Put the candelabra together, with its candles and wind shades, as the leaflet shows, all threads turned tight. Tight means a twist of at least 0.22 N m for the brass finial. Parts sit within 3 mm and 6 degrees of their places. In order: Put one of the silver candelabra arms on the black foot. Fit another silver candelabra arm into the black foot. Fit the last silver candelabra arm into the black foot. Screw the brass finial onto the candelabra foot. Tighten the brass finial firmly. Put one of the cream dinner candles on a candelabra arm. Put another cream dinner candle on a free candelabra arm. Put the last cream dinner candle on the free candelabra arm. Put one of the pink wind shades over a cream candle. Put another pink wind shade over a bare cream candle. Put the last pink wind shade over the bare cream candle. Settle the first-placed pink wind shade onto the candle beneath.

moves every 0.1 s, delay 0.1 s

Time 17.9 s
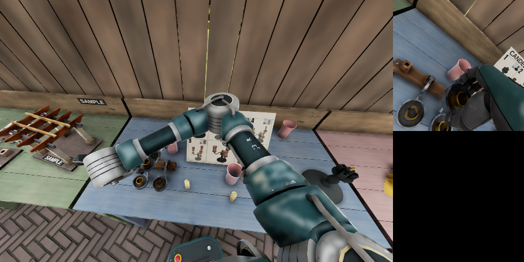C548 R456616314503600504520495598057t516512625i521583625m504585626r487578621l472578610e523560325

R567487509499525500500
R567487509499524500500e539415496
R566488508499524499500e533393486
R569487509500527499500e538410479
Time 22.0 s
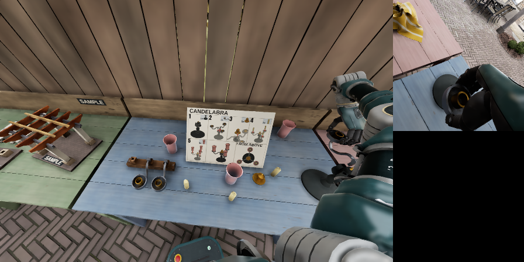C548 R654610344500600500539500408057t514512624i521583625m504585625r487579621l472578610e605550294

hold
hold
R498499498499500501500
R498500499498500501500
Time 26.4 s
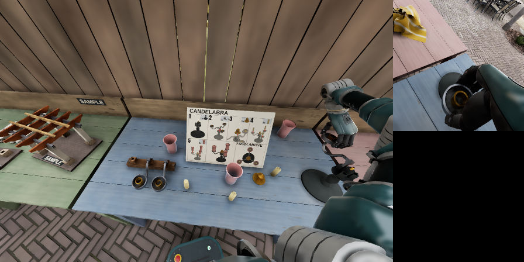C548 R652616345510599506539502408057t515511624i521582625m503584625r487578622l472578610e609550289

hold
R498499497502501499500
R498497497504501497500
R499495497505500495500
R499494498505500493500
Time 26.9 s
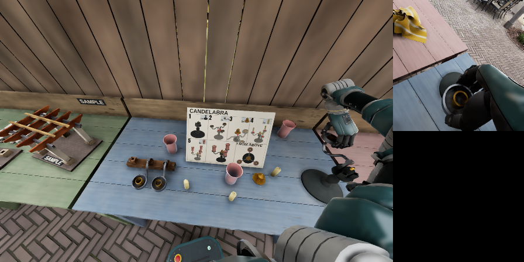C548 R652615345514599510538504408057t515511624i521582625m503584625r487578622l472578610e611550286

R499494499505500492500
R499494499504500493500
R499498498503500495500
R499502498
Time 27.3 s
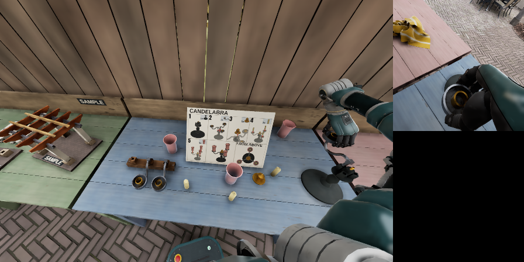C548 R653613345523596514539505408057t515511624i521582625m503584625r487578622l472578610e612550283

R499504498
R499505499
R499505499
R499505499
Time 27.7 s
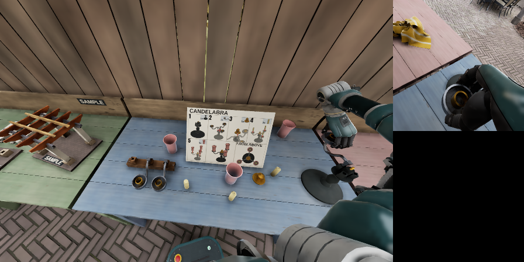C548 R653616345524596515539505408057t515511624i520582625m503584625r487578622l472578610e612551283

R498504498
R498504498
R499505498
R499505498
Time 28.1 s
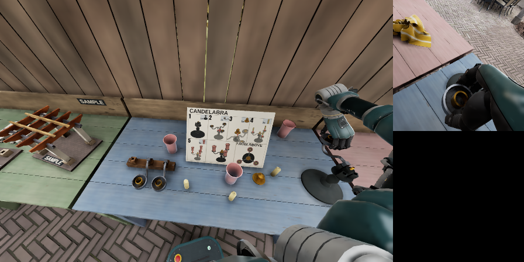C548 R652618345524596515539505408057t515511624i521582625m503584625r487578622l472578610e612551283

R499505498
R499504498
hold
Rt502549483m502484498
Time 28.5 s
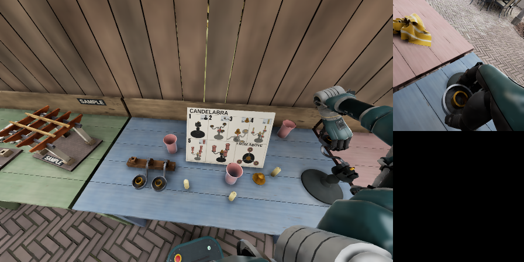C548 R653620345524596514539504408057t515511624i521582625m503584625r487578622l472578610e612552283

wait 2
Rt501534492i499482497m501490499r501496500
R500499498t500508500i500496500m500497500r500499500
Rt500499500i500501500m500501500r500501500l500501500
R499498498t500499500i500502500m500502500r500502500l500502500
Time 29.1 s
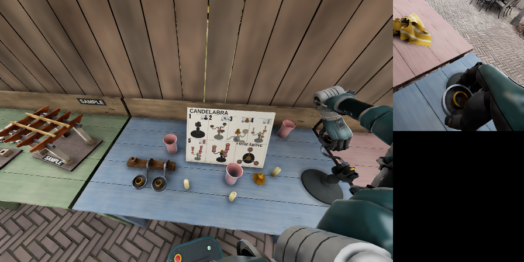C548 R653620345524596514539504408059t514509625i521582625m504584625r487578622l472578610e612552284

Ri500503500m500502500r500503500l500503500
R498496498t500499500i500503500m500503500r500503500l500503500
R499491498t501495499i500506500m500506500r500507500l500507500
R498484498t501489499i500511500m500511500r500511500l500512498
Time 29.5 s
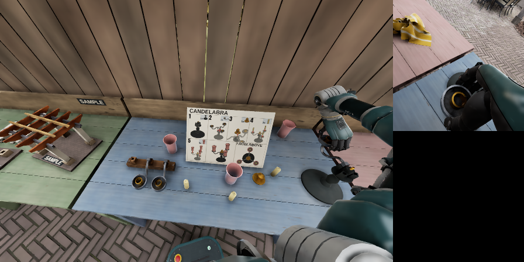C548 R653618345524596515539505408067t514506624i521587625m504589625r487583622l472584610e612552283

R491474499500498500500i500511500m500511500r500512500l500512497
R480465501500494501500t500495500i500506500m500506500
R462462503499488501500t500500501i499500500m500501500r501504500
R446466504498482501500t500502501i500497500m500497500
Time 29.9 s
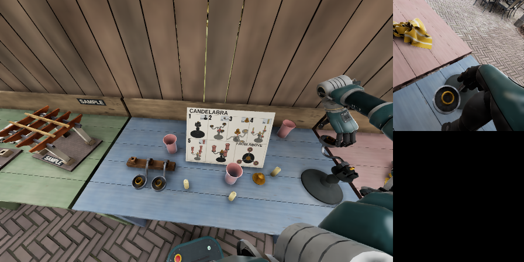C548 R647607346522596516544505410086t515497624i521597625m503598625r487594622l472595607e614550280

R435474504498478501500i500498500m500496500
R431481503498477502500e500495498
R429487501498477502500e497488504
R428490499497476501500e495484507
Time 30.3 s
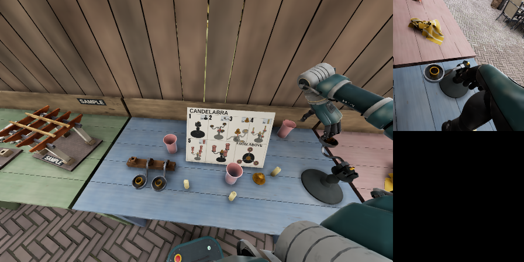C548 R621597348515597519569504428081t515499625i521594625m504595625r488595622l472596607e615549277

R428493498497476501500e493485511
R428495497497476502500e490485515
R428497496497476502500e487482518
R428499494497475501500
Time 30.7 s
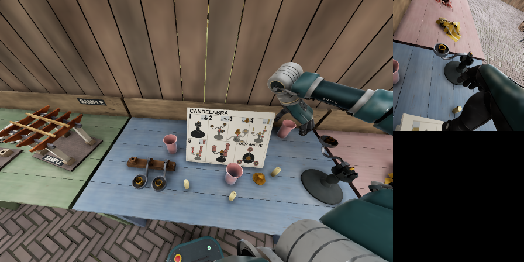C548 R592595347508598520589502455080t515499625i521594625m504595625r488595622l472596607e613543281

R427500493497475500500
R427501492497475500500
R427503491497476500500
R428505490497476500500e466480531
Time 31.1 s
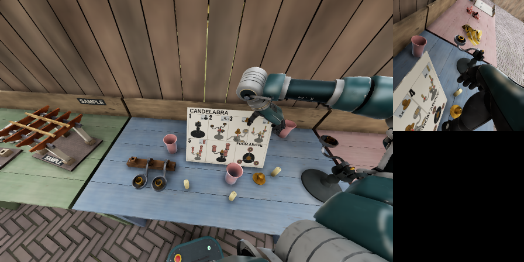C548 R559595344501598517600500493080t515499625i521594625m504595625r488595622l472596607e601533295

R428506489497475500500e461480531
R428507488497475500500
R429508486497476500500
R429509485497476499500
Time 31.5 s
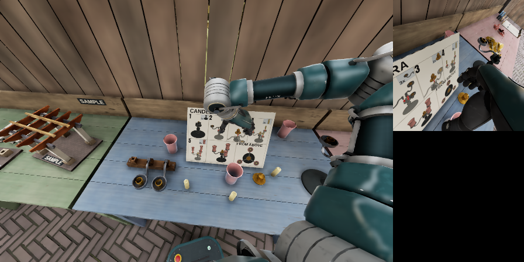C548 R530598339497599513596499528080t515499625i521594625m504595625r488595622l472596607e582526308

R430510485498476499500e445493526
R430511484498476499500e442495522
R431512482498476498500
R432513481498476498500
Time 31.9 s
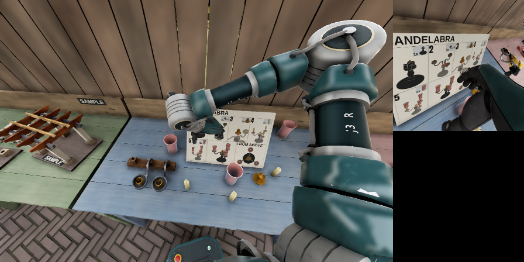C548 R501602332497600509581498559080t515499625i521594625m504595625r488595622l472596607e558524318

R433515480499476499500
R433516479499476499500
R434518478499477498500
R434520478500477498500e440511498
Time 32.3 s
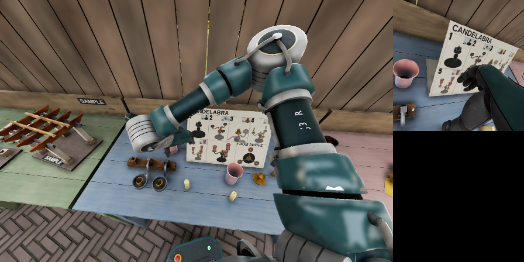C548 R474609324497600505556497582080t515499625i521594625m504595625r488595622l472596607e532528321

R436524476500477498500
R438527475500478498500e447527495
R442532475500479498500e456549498
R447537477500481498500e466567499
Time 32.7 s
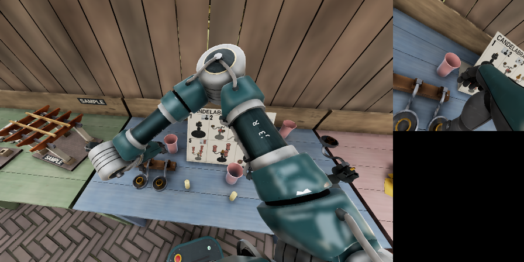C548 R451619315499600504531496595080t515499625i521594625m504595625r488595622l472596607e515534320

R460541482500485499500
R473540487501490500500
R487531493e499557497
R496521497501498501500e512560501
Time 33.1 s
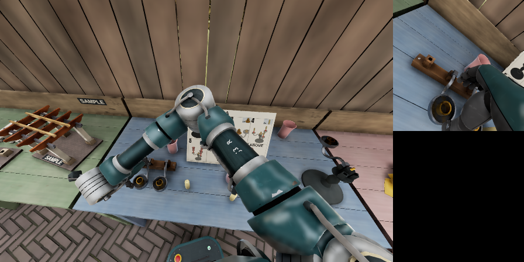C548 R435636308500600505511495599080t515499625i521594625m504595625r488595622l472596607e502561317

R503512501e511534501
Re503507500
hold
hold
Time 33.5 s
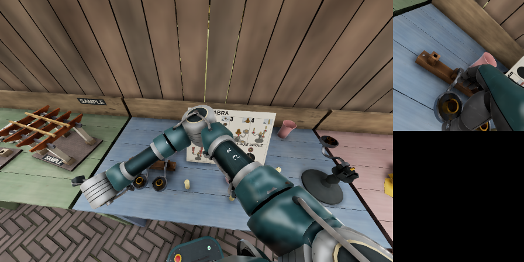C548 R435639308499600505511495599080t515499625i521594625m504595625r488595622l472596607e504570317

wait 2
R501500500
R502500501
R502500501
R501500500
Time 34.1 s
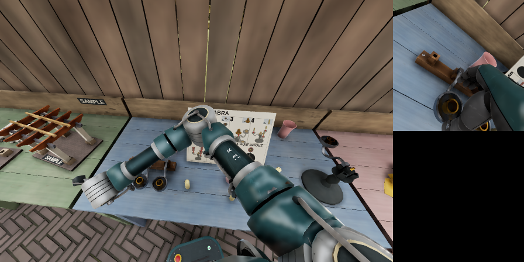C548 R436639308499600505511495599080t515499625i521594625m504595625r488595622l472596607e505570318

hold
hold
R500503496500500499500e500506499
R500507493500499498500e498511497
R500514493e500521495
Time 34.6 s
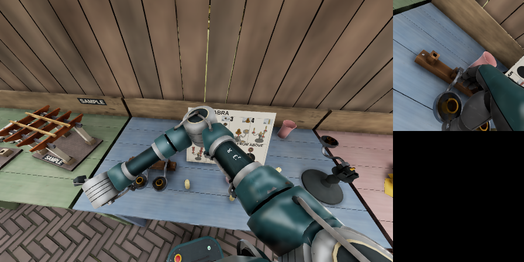C548 R436640307501600505511495599080t515499625i521594625m504595625r488595622l472596607e504572317

R500519495501499499500e502526494
R500519497e504524495
R500513498e503517496
R500506499e502509498
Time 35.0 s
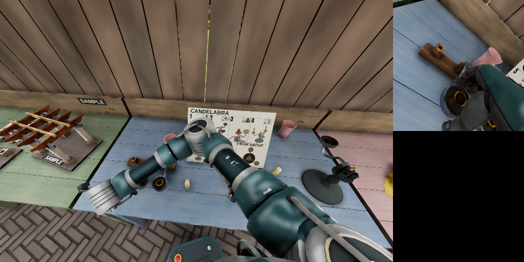C548 R436647306501600505510495599080t515499625i521594625m504595625r488595622l472596607e505581315

hold
hold
hold
Rt500505500i500495500m500494500r500495500l500498501e502503500
R500499499t500510500i500489500m500489500r500490500l501492502e503507499
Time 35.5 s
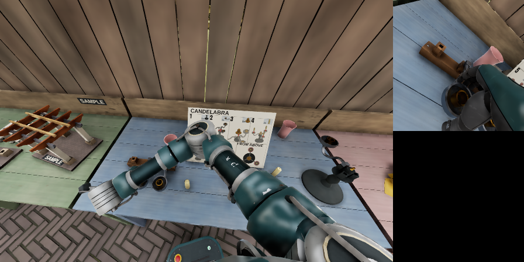C548 R436648306501600505510495599080t515499625i521594625m504594625r488595622l472596607e505582315

R500498499t500511500i500488500m500488500r500489500l501491502e504508499
Rt500510500i500488500m500488500r500489500l500490501e503508498
R500498499t500510500i500502500m500501500r500488500l500489500e504508498
R500497498t500507500i500497500m501499500r500497500l500496500e504508498
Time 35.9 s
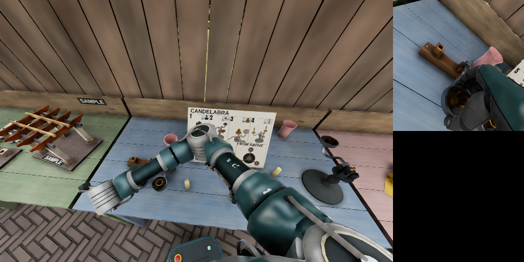C548 R436647306501600505510495599061t515509625i521584626m503584626r488579622l473582609e507586314

R500493497t502526497i500487499m501493499e503506499
R500486499t503541489i499474496m501485497e503502501
R502472500t503545486i499472495m500484496r500496499e503493504
R505458503t503545485i499470494m500481496r500493499e503477510
